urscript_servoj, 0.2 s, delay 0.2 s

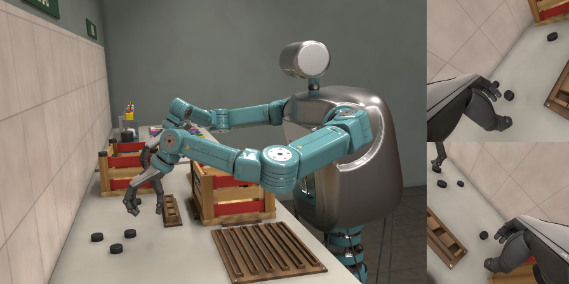R joints 90 33 -66 92 54 -83 46, 628 -152 971, -1 0 -100, 99 12 -1, 47, tips 15 16 124, 22 78 125, 4 79 125. L joints 87 33 -64 77 60 -70 23, 674 186 934, -2 0 -100, -95 30 2, 48, tips 15 -15 125, 21 -78 125, 4 -78 125. Torso joints 228. Base. Camera 659 1330 1338, -15 -97 -19, -98 17 -5
servoj([1.5700, 0.5772, -1.1446, 1.6117, 0.9421, -1.4501, 0.7989]) # right
rq_move(130) # right
set_thumb([0.015, 0.016, 0.124]) # right
set_index([0.022, 0.078, 0.125]) # right
set_middle([0.004, 0.079, 0.125]) # right
servoj([1.5152, 0.5694, -1.1168, 1.3352, 1.0554, -1.2291, 0.3935]) # left
rq_move(128) # left
set_thumb([0.015, -0.015, 0.125]) # left
set_index([0.021, -0.078, 0.125]) # left
set_middle([0.004, -0.078, 0.125]) # left
set_torso([0.228])
set_base([0.000, 0.000, 0.0000])

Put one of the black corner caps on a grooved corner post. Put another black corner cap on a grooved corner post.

servoj([1.5466, 0.3271, -1.2034, 1.1542, 0.8141, -1.2708, 0.7666]) # right
servoj([1.5329, 0.3399, -1.1389, 0.9593, 1.0004, -1.1018, 0.3105]) # left
